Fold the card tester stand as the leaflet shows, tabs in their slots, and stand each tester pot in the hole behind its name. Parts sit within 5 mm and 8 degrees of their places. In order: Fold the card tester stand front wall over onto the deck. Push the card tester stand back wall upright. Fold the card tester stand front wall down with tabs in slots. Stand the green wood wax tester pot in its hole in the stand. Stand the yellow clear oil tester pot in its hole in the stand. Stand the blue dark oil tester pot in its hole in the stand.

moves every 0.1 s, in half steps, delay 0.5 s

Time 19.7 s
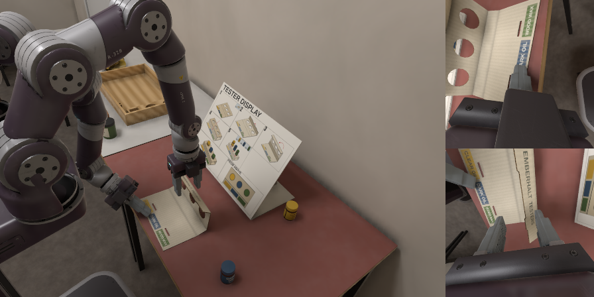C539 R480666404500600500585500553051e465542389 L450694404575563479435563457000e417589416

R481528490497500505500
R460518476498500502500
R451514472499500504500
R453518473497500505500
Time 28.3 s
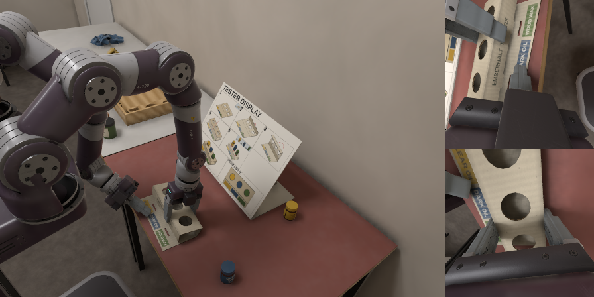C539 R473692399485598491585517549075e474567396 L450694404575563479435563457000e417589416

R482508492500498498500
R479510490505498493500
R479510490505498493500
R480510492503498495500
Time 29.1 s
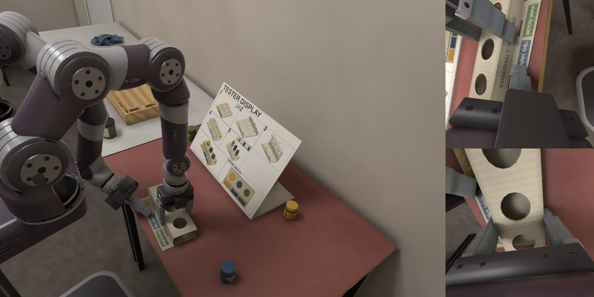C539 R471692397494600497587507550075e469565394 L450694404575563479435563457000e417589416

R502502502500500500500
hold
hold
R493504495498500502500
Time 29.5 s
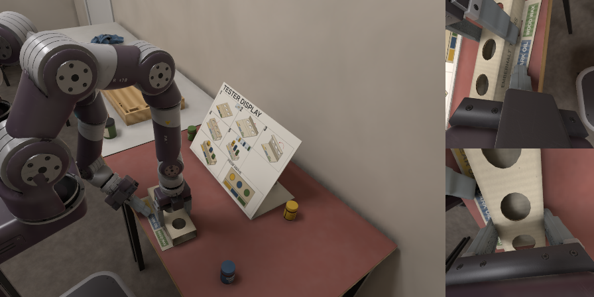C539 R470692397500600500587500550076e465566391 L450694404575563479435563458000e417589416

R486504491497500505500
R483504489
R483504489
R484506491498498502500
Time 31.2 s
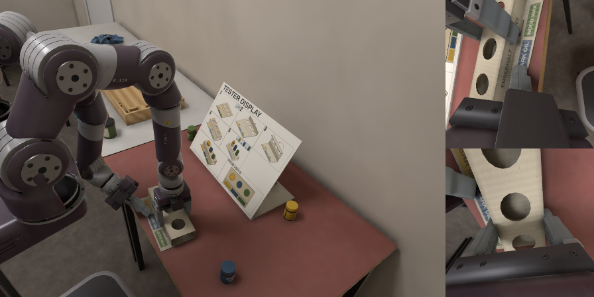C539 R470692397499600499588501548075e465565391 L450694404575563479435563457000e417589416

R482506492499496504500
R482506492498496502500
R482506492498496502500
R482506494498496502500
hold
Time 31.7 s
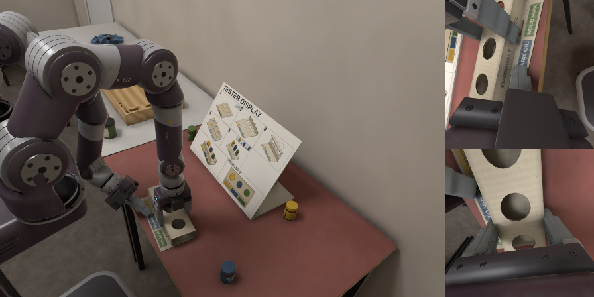C539 R470692397498600499588502548075e466565392 L450694404575563479435563457000e417589416

hold
hold
R484506493498496502500
R484506493500496500500
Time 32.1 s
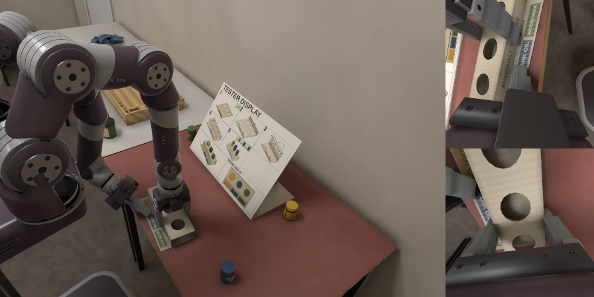C539 R470693396501600500588499548075e464566391 L450694404575563479435563457000e417589416

R484508493502496500500
R487510495502496498500
R493506497500498500500
R500504500
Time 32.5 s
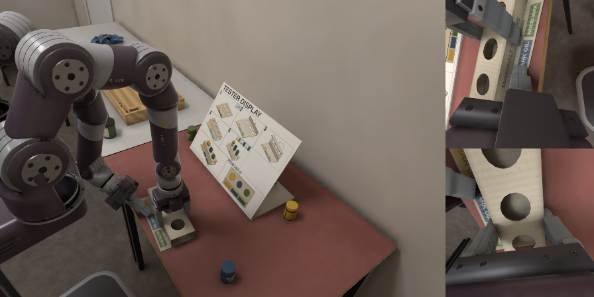C539 R470693396502600500588498548075e463566390 L450694404575563479435563457000e417589416

R500502500500500500500
R500502500
hold
hold
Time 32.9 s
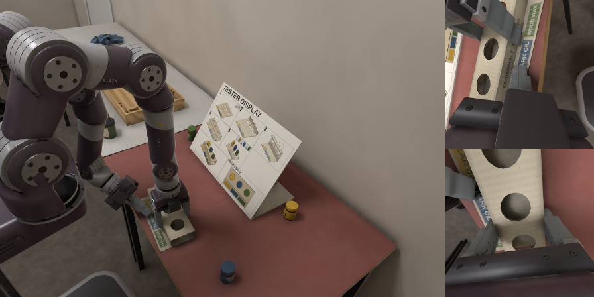C539 R470693396504600502588495548075e461566389 L450694404575563479435563457000e417589416

R500502500500500500514 L496500501501500504540
R500496500 L496480501501500506540
R502460502502504500500 L487460499499498506540
R496500499500500500500 L498502498500500500500
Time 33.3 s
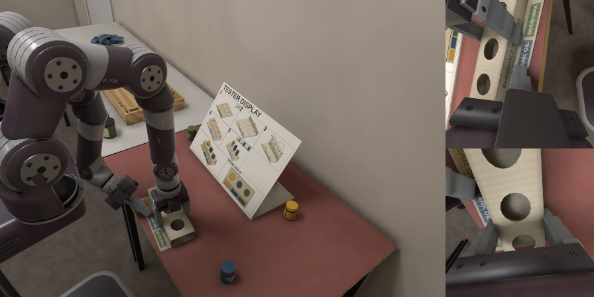C539 R470693396504600502588496548075e461566389 L450694404575563479435563457000e417589416

hold
L498506498498500502484
hold
hold
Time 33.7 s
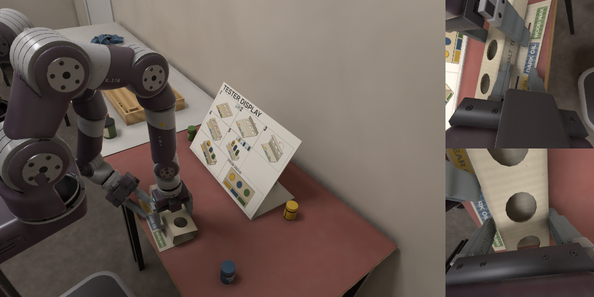C539 R470692397504600502588496547090e462566389 L452690404575563479435564458040e417586416

R498484500494500511500 L494510493500508502474
R501466506490500521500 L484518485500516502500
R506452507491500523500 L481520486501516504500
R505440505492500520500 L488518492
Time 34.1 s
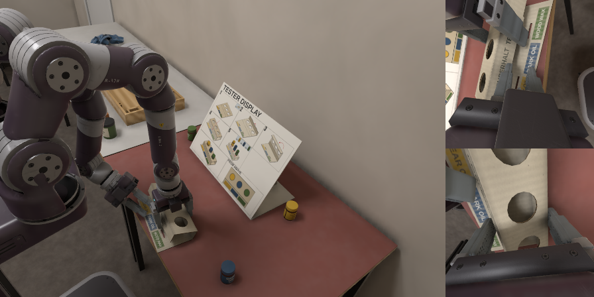C539 R470693396504600502588495547090e461566389 L451691404575563479435563458026e416586416

R507426505491500516500e514438497 L489520494
R530430514
R562440530 L491516496499500504500
R557462527500500500500
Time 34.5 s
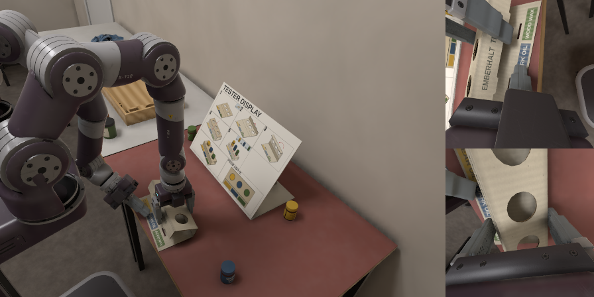C539 R471688397495600497588505547090e467562393 L449693402573563474432563463000e416588417

R527484513
hold
hold
hold
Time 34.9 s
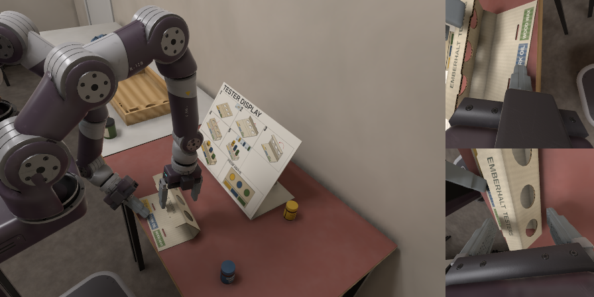C539 R474675399487599493587515547089e472550394 L449694402573563473432564464000e416590418

hold
hold
R498500498
hold
hold
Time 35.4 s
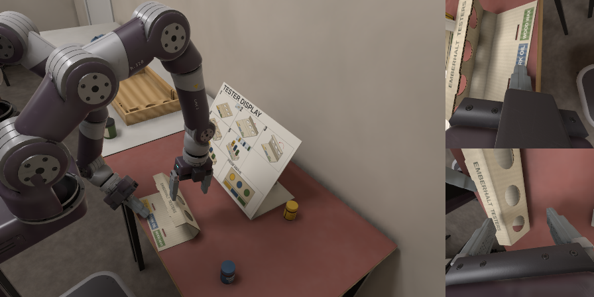C539 R481671403487599493587515547089e472548392 L449694402573562473432564464000e416590418

hold
R489526494 L495518497
R479552490498502502500 L500518500
R470564484497502505500
R468562482497500507500
R472570486497500507500
R482572492497500505500
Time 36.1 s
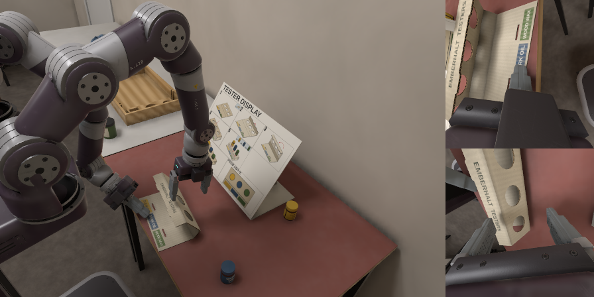C539 R481671403487599493587515547089e472548392 L449694402573562473432564464000e416590418

R491548496
hold
R502500502
hold
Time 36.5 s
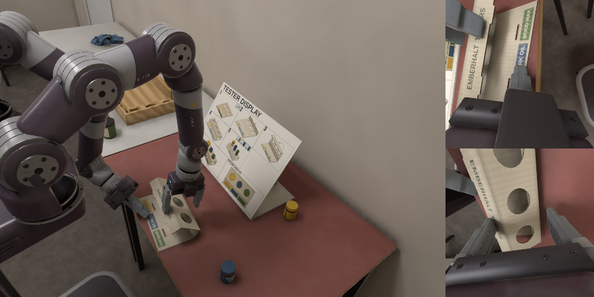C539 R474684399483598491587520545090e475558396 L449694402573563473432563464000e416590419

hold
R502500502500500500497
hold
hold
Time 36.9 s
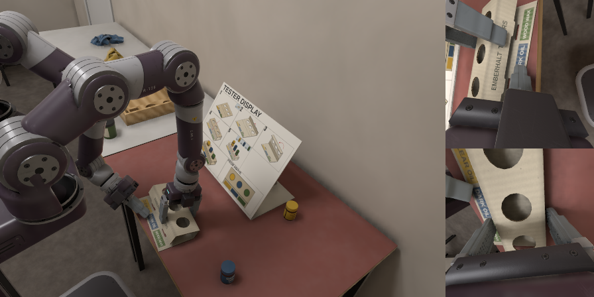C539 R472692398481598490587521545090e477567398 L449694402573563473432563464000e416589419

R502500502500500500482
hold
hold
hold
R493502497502500498492
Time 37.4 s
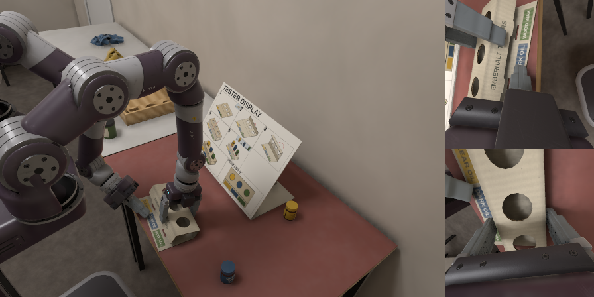C539 R472692398481598490587522545087e477567398 L449694402573563473432563464000e417590419

R482500492505498493500
R471502488504498491500
R468504486505498493500
R471508488503498495500
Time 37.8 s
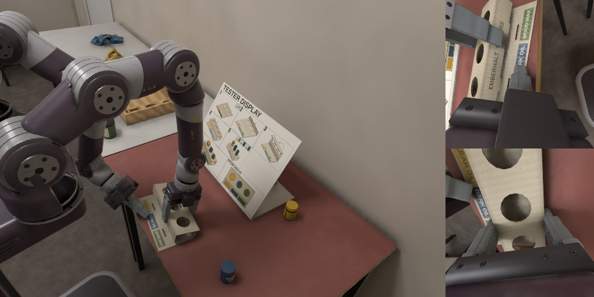C539 R473692399481598490587522545075e477567398 L449694402573563473432563464000e417589419

R477508491
hold
hold
R480508492498498502500
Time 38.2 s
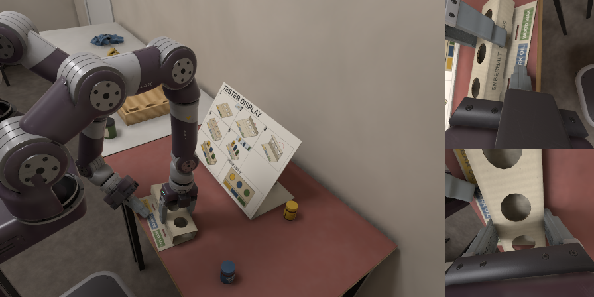C539 R471692398487599493588514546075e475565398 L449694402573563473432563464000e417589419

R478510492502498498500
hold
R478508492497498505500
hold
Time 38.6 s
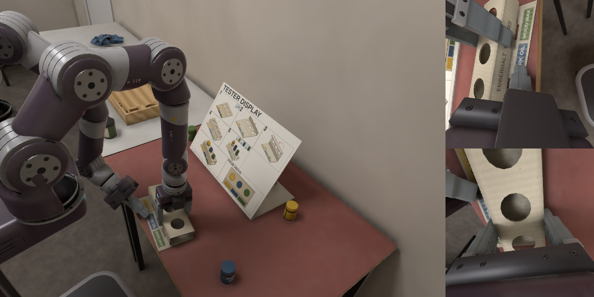C539 R469692397493600496588508546076e470565395 L449694402573563473431563464000e417589419

R480506492
hold
hold
R478508492497498505500
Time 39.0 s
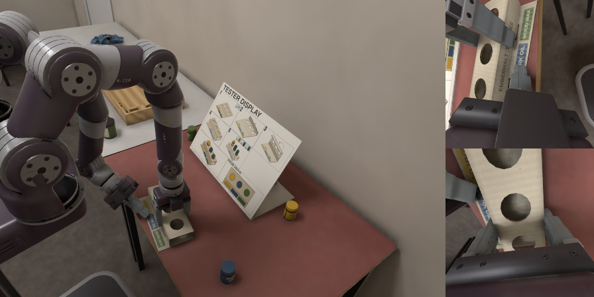C539 R469692396497600498589503546076e466566393 L449694402573563473431563464000e417589419

hold
R478508492497498505500
R478508492498498502500
R478510492498498500500
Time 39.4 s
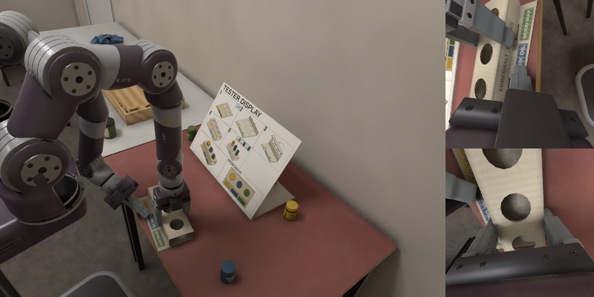C539 R469692396497600498589503546076e466566392 L449694402573563473431563464000e416589419

R480510492498498502500
R480510492498498502500
R480512494500498500500
R483512496
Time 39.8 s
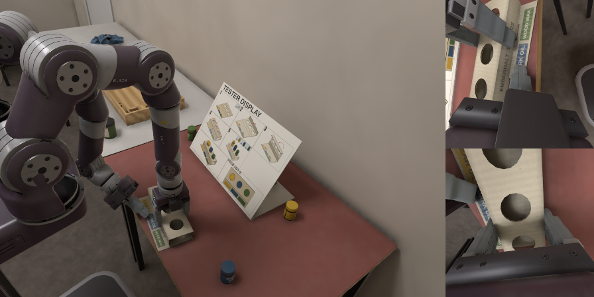C539 R469693396499600499589501546076e464566391 L449694402573563473431563464000e416589419

R489508496
R495502497
R496502499
hold
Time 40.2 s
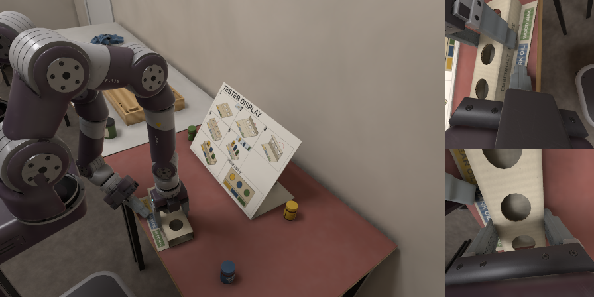C539 R469693396503600501589497546076e461566389 L449694402573563473431563464000e416589419

hold
R496502499498498502514 L500502500
R496498499 L498482500
R498476500 L483452506
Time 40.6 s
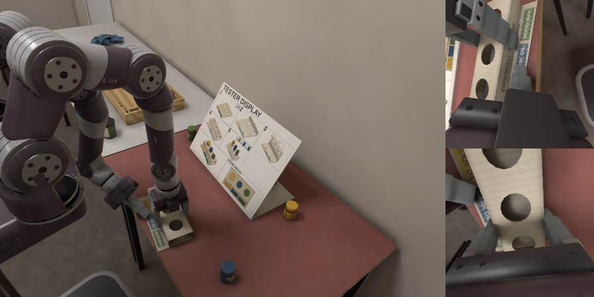C539 R469693396503600501589497546075e461567389 L449694402573563473432563464000e416589419

R498456498 L469432509
R495466497 L473450506
hold
hold
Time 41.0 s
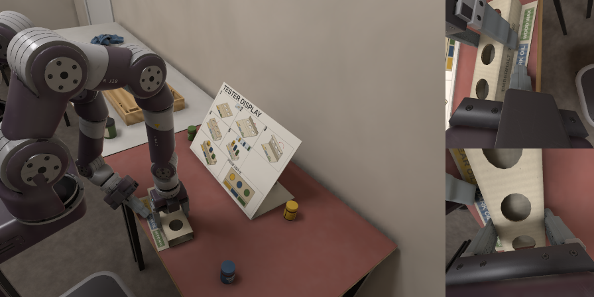C539 R468693396503600501589497546090e461567389 L449694402572563473431563464000e417589419

hold
hold
hold
hold
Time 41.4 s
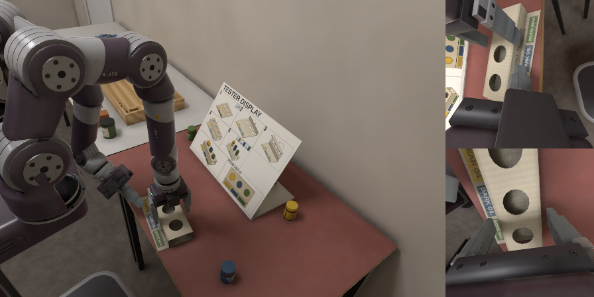C539 R468687396502600501588498547089e461560389 L445683403571565473430562464000e415578420

hold
L498500500
hold
hold
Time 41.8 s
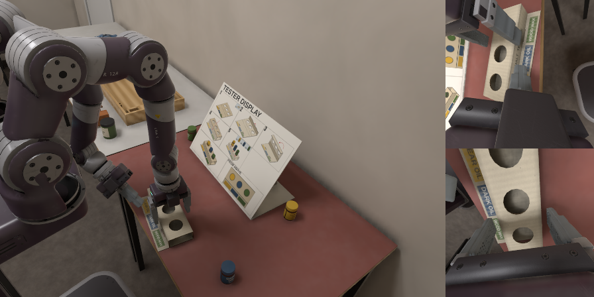C539 R469687396502600500588498547089e461561389 L445683403571564473430562464000e415578420

hold
R504460499502504500500 L499464506498498502540
R516426499506508501500 L502432520497494505540
R545426492511514502500 L509432549493486508540
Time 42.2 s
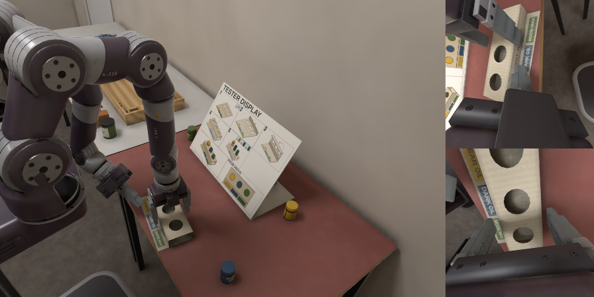C539 R468687396502600500588498547089e461561389 L445683403571564473430562464000e415578420

R577448485515520503500 L517454578490478512533
R599472483517524502500 L525476597489476515500
R607490483517526502500 L526490603487474515500
R607500483517526502500 L525498605487474517500
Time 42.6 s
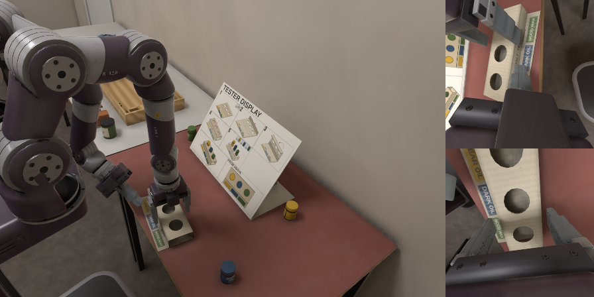C539 R469685396502600501589498546089e461558388 L445681404571565473430561463000e414575421

R607500483517524502500 L525500605489474517500
R606498481516524501500 L522500604491474514500
R606498481516526501500 L522500604491474514500
R606498481518526500500 L520500604489474515500
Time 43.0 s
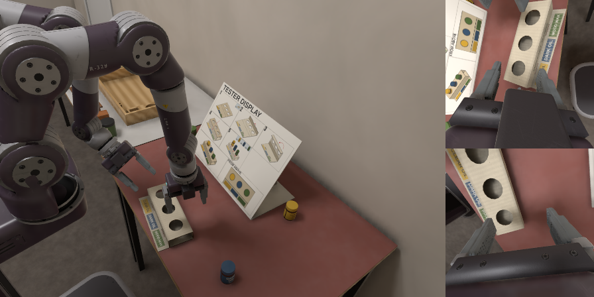C539 R483673394501599511594496533089e466549377 L449670418569569478431553451064e410562432

R607498483518524500500 L522500604489476515500
R609498485518524500500 L522500604489476517500
R609498491516526501500 L522500604489474517500
R606502508516526501500 L522498604491474514500
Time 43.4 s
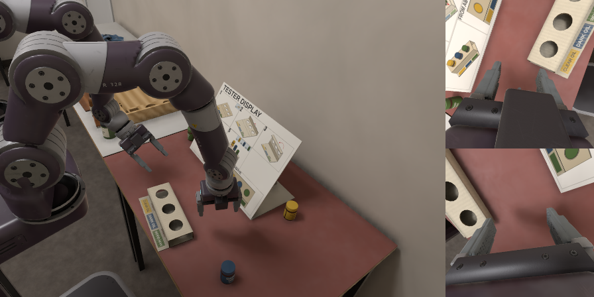C539 R506673391501597523599496515089e477554367 L454670440564575483436540434064e408559445

R600504527518524500500 L524498601491474514500
R591508552515520501500 L524498601489474515500
R580512567510514500500 L524500601488474513500
R565512572 L523504599488476513500
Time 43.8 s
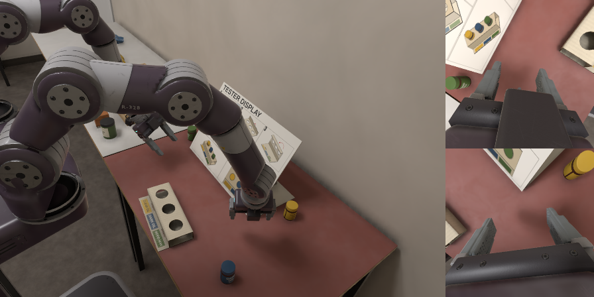C539 R529674387504594535600497496089e487563359 L459671462558581487445527421064e408559455

R550510563 L525510595489476515500
R526504537 L525524577491476514500
R507500515 L524536552492478512500
L513528524
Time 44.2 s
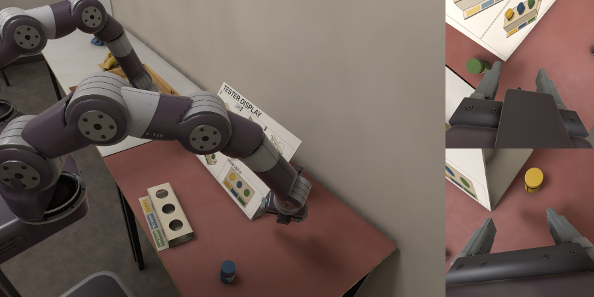C539 R551675392509590544598501479089e495576358 L465671484550586491458515410064e409562464

L503510503498496500500
hold
hold
R496498501
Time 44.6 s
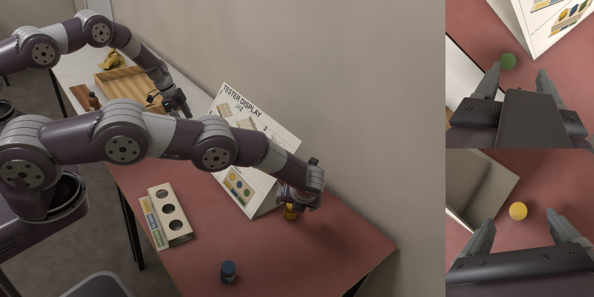C539 R562678404510589545597501476089e498591364 L470674504542590491473503404064e409577470

hold
hold
R494496499 L498498498
hold
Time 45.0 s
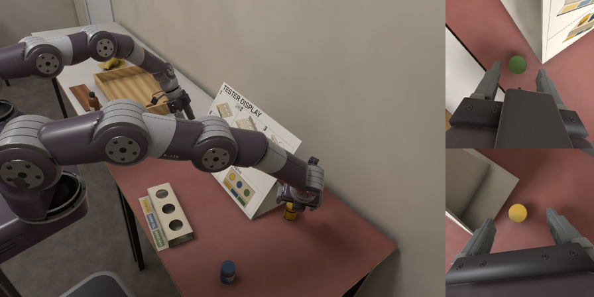C539 R562678404511588545597500476089e498591364 L472678507540591491479500402064e410585471

hold
hold
R496510511500500500460 L502518502500500500486
R496522519 L507536505
R496528519 L505540503
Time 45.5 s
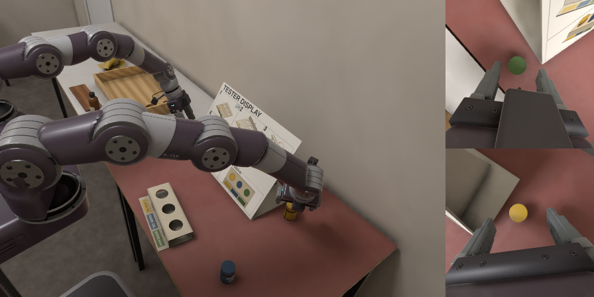C539 R562678404511588545597500476089e498591364 L472678507540591492479500402064e410585471

R497526513 L500530502
R495524505 L498514500
R496518499
hold
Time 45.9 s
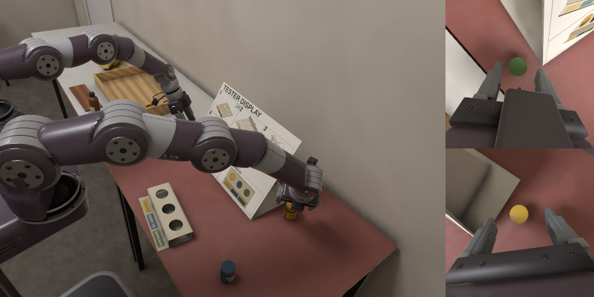C539 R562679406511588545597501476069e498592365 L473681507539591491479500402050e410587471

R496500499
L496500499
hold
R496496501500500500460 L496498499500500500460
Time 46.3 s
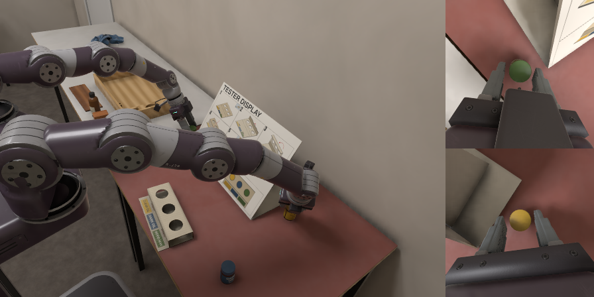C539 R562685408511589545597501476049e497599366 L474686508540591491479500402050e410597470

R496496499500500500460 L498496498500500500460
R496498499500500500464 L497498497500500500464
hold
R495492497 L496490499
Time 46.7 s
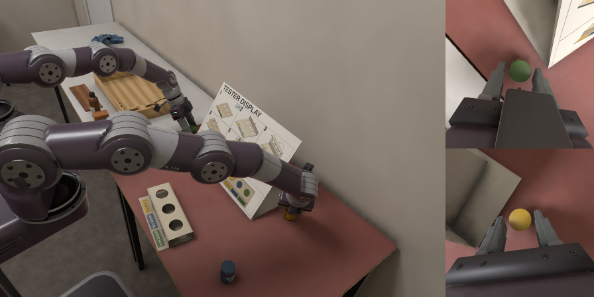C539 R562686408511588545597500476049e497601366 L474686508540591492479500402050e410597470

R484468481 L497458497500502500500
R469442460 L497422488500506500500
R449438435 L494408462502512500500
R434454422 L494418434500514500500
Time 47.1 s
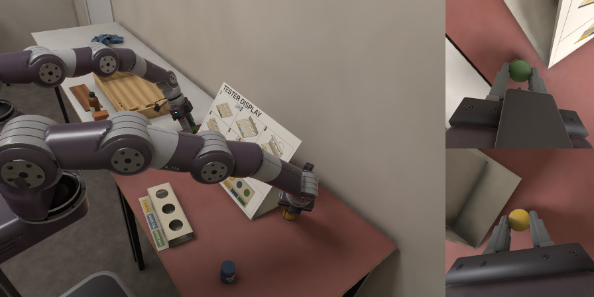C539 R562686408511588545597501476035e497601366 L474686508539592492479500402036e410597470

R419468427498496500500 L495446409500514502500
R407478447498492500500 L498472396498516502500
R395484480497488503500e458444493 L499490390498516502500
R388486510495486503500 L496496395500514502500
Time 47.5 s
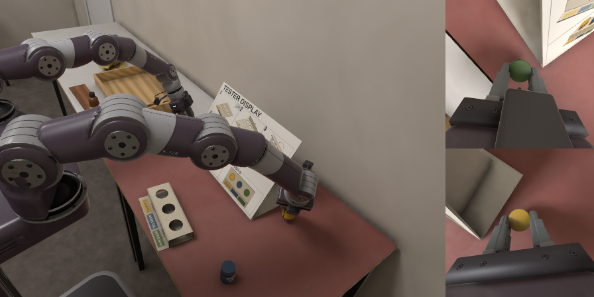C539 R558679402512588546597500475035e497589364 L474676506539591491476501403036e410588470

R386488531495486503500 L495498431500510502500
R388490539496486501500
R389490544498486500500
R389490544498486502500
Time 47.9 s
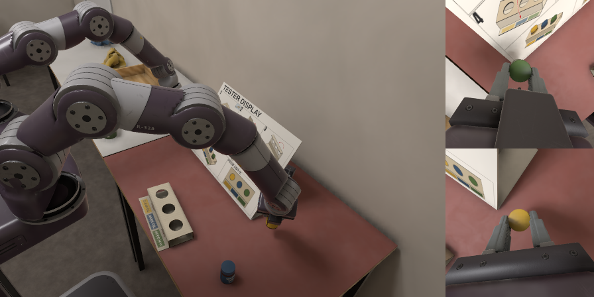C539 R540673389511588546598499479035e491570357 L474667487538592487466501406036e413567464

R390490542497486503500 L496498499500500498500
R390490540497486503500
R388490543498488500500
R388490543498488500500
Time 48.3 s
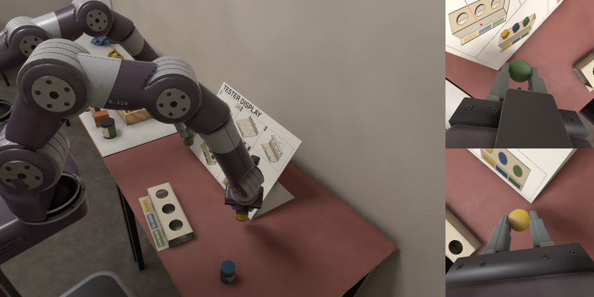C539 R520672394506590543599499487035e481561360 L474667475536592486461501408036e415562457

R387488543497486503500
R388490543497486503500
R388494543498486502500
R392502542498486502500
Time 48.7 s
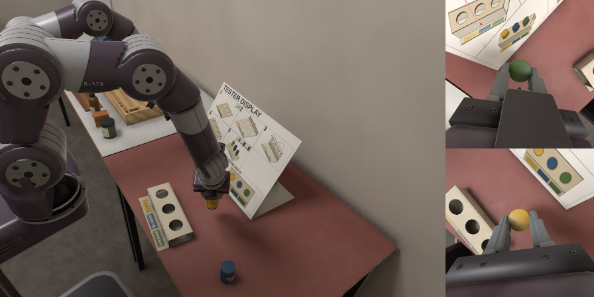C539 R498670403502591541600500497035e469555367 L474667475537592485461501408036e415562457

R415520533498488502500e466514532
R439536521498490502500e486530532 Le500500500
R470530511500494500500e496524521 L500498500
Re500508508
